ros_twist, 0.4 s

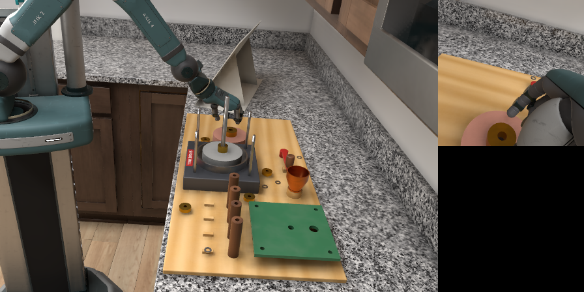R 56 609 1007, -37 24 -90, 55 84 0, 32, tips 15 14 125, 15 79 125, 6 44 74. Base. Camera 1136 175 1556, -82 31 -49, 32 95 8

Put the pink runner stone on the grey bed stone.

twist: {linear: {x: 0.016, y: 0.019, z: -0.049}, angular: {x: 0.01, y: -0.03, z: 0.00}}
gripper: {position: 0.032}
thumb: {thumb_x: 0.000, thumb_y: 0.000, thumb_z: 0.000}
index: {index_x: 0.000, index_y: 0.000, index_z: 0.000}
middle: {middle_x: 0.000, middle_y: 0.000, middle_z: 0.000}
cmd_vel: {linear: {x: 0.000, y: 0.000}, angular: {z: 0.000}}
